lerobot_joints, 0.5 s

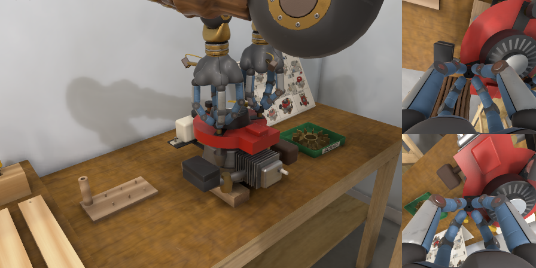R joints 38 88 -98 117 84 -84 57, 582 -94 992, 0 0 -100, 93 37 0, 23, tips 0 -21 177, 21 0 177, 0 21 178, -21 -1 178. L joints 33 103 -109 120 92 -67 -119, 556 69 990, 0 0 -100, 92 -40 0, 23, tips 0 21 178, 21 1 178, 1 -22 178, -22 -1 179. Torso joints 368. Base. Camera -173 508 1373, 79 -41 -45, -48 -88 -4
{"right_j1.pos": 38.5, "right_j2.pos": 88.2, "right_j3.pos": -97.8, "right_j4.pos": 116.9, "right_j5.pos": 84.4, "right_j6.pos": -84.0, "right_j7.pos": 57.0, "right_grip.pos": 12, "right_thumb_x.pos": 0.0, "right_thumb_y.pos": -21.0, "right_thumb_z.pos": 177.4, "right_index_x.pos": 21.3, "right_index_y.pos": 0.1, "right_index_z.pos": 177.2, "right_middle_x.pos": -0.2, "right_middle_y.pos": 21.2, "right_middle_z.pos": 178.0, "right_ring_x.pos": -20.8, "right_ring_y.pos": -0.5, "right_ring_z.pos": 177.6, "left_j1.pos": 32.8, "left_j2.pos": 103.1, "left_j3.pos": -108.9, "left_j4.pos": 119.6, "left_j5.pos": 92.4, "left_j6.pos": -67.0, "left_j7.pos": -119.2, "left_grip.pos": 12, "left_thumb_x.pos": 0.0, "left_thumb_y.pos": 21.1, "left_thumb_z.pos": 178.1, "left_index_x.pos": 20.9, "left_index_y.pos": 0.7, "left_index_z.pos": 178.2, "left_middle_x.pos": 0.6, "left_middle_y.pos": -21.7, "left_middle_z.pos": 178.1, "left_ring_x.pos": -21.9, "left_ring_y.pos": -0.7, "left_ring_z.pos": 178.7, "t1.pos": 368.2, "forward.pos": 0.0, "left.pos": 0.0, "turn_left.pos": 0.0}

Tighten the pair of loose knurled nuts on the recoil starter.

{"right_j1.pos": 38.4, "right_j2.pos": 89.7, "right_j3.pos": -98.5, "right_j4.pos": 116.9, "right_j5.pos": 85.6, "right_j6.pos": -82.5, "right_j7.pos": 6.2, "right_grip.pos": 17, "right_thumb_x.pos": 0.0, "right_thumb_y.pos": -26.3, "right_thumb_z.pos": 178.1, "right_index_x.pos": 27.0, "right_index_y.pos": 0.2, "right_index_z.pos": 178.8, "right_middle_x.pos": -0.2, "right_middle_y.pos": 26.4, "right_middle_z.pos": 178.6, "right_ring_x.pos": -27.0, "right_ring_y.pos": 0.4, "right_ring_z.pos": 178.6, "left_j1.pos": 32.6, "left_j2.pos": 104.0, "left_j3.pos": -109.2, "left_j4.pos": 119.8, "left_j5.pos": 92.9, "left_j6.pos": -66.3, "left_j7.pos": -67.7, "left_grip.pos": 17, "left_thumb_x.pos": 0.0, "left_thumb_y.pos": 26.7, "left_thumb_z.pos": 178.6, "left_index_x.pos": 26.8, "left_index_y.pos": -0.2, "left_index_z.pos": 178.7, "left_middle_x.pos": -0.4, "left_middle_y.pos": -27.0, "left_middle_z.pos": 178.7, "left_ring_x.pos": -25.9, "left_ring_y.pos": -0.7, "left_ring_z.pos": 178.7, "t1.pos": 367.8, "forward.pos": 0.1, "left.pos": 0.0, "turn_left.pos": 0.0}
